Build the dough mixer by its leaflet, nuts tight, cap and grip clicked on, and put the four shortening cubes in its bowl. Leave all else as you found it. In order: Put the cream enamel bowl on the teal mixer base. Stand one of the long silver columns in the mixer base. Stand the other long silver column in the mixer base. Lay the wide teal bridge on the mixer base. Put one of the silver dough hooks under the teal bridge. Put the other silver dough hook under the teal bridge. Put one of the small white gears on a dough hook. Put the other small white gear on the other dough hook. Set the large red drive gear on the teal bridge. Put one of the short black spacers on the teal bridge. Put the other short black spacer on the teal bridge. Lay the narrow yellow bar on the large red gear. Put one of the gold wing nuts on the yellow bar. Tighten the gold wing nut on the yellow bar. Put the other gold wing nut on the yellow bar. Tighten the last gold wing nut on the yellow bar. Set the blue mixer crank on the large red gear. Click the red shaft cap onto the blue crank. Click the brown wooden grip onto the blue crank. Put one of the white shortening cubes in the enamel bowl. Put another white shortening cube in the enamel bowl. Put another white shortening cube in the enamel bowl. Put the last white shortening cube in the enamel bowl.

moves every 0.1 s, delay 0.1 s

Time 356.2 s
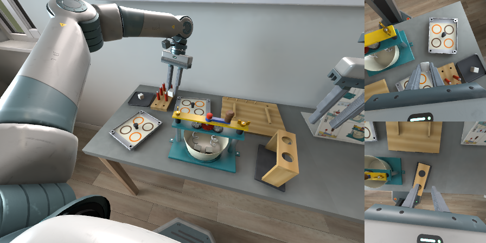C546 R609570316500600500594500466042e657517248 L497590386482595476409494542029e440515354 E520546

L559493460500485501500e539491499
L559497460500485501500e540492498
L556504460500485501500
L552511460500486501500
L540520465500487500500
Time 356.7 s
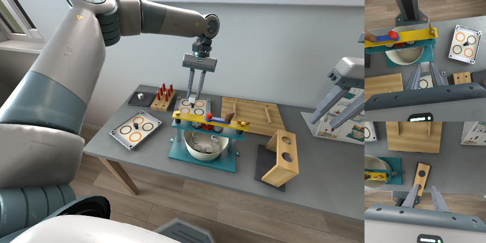C546 R609570316500600500594500466042e657517248 L522589370486595473403492521029e455512354 E520546

L527526471500490500500
L513525481500493500500
L504519488500496500500
L500511494
hold
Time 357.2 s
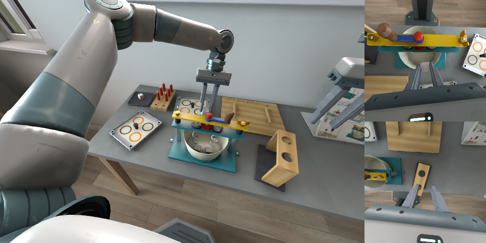C546 R609570316500600500594500466042e657517248 L531599360489595472401491510029e459515354 E520546

hold
hold
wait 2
L497499500
hold
L497499500
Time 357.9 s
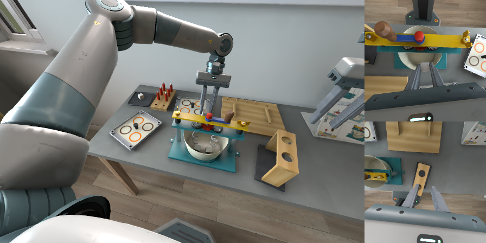C546 R609570316500600500594500466042e657517248 L531600360489595472401491509029e459515354 E520546

L498499500
hold
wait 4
L498506497
L497514495
L495528491
